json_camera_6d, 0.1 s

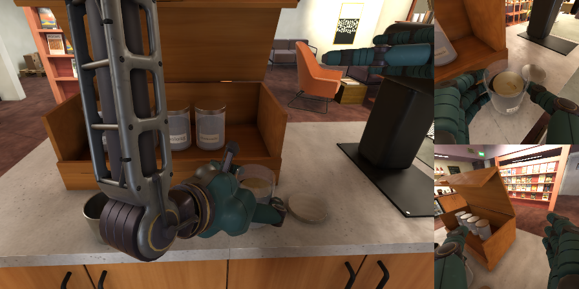R 343 -210 560, -61 -25 76, 79 -24 56, 202, tips 0 -119 232, 37 116 235, 0 116 235, -37 116 235. L 88 122 595, 53 6 84, 79 32 -52, 91, tips 0 62 231, 37 -57 234, 0 -57 234, -37 -57 234. Camera 487, 0 -86 -51
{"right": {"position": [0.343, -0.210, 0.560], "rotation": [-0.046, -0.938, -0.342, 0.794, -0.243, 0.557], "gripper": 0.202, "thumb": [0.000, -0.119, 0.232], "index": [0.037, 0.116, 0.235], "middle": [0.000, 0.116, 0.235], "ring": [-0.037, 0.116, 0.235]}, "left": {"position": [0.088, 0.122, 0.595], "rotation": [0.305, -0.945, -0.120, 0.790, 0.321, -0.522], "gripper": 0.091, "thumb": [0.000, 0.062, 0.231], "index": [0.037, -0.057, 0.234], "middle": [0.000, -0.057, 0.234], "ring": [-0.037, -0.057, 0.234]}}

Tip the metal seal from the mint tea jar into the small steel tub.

{"right": {"position": [0.343, -0.210, 0.560], "rotation": [-0.047, -0.938, -0.343, 0.794, -0.244, 0.557], "gripper": 0.202, "thumb": [0.000, -0.119, 0.232], "index": [0.037, 0.116, 0.235], "middle": [0.000, 0.116, 0.235], "ring": [-0.037, 0.116, 0.235]}, "left": {"position": [0.087, 0.122, 0.595], "rotation": [0.303, -0.945, -0.120, 0.790, 0.320, -0.523], "gripper": 0.076, "thumb": [0.000, 0.039, 0.228], "index": [0.037, -0.042, 0.232], "middle": [0.000, -0.042, 0.233], "ring": [-0.037, -0.042, 0.232]}}
